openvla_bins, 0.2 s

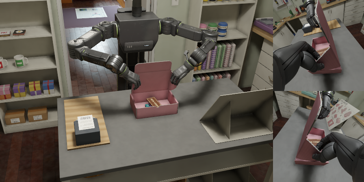R -16 -35 1590, -1 60 80, 99 12 -9, 14, tips 12 23 105, 18 48 105, 4 52 106, -11 48 102, -23 48 92. L 218 -61 1640, -19 62 76, 82 -33 47, 15, tips 10 -23 104, 14 -48 104, 3 -51 105, -11 -48 102, -23 -50 93. Base. Camera 975, 1 -85 -52

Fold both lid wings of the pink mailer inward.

121 123 119 141 151 142 145 128 117 127 128 136 128 128 133 128 128 136 128 128 135 128 137 120 122 139 102 120 147 130 139 127 129 120 129 128 121 128 128 121 128 128 123 128 128 128 128
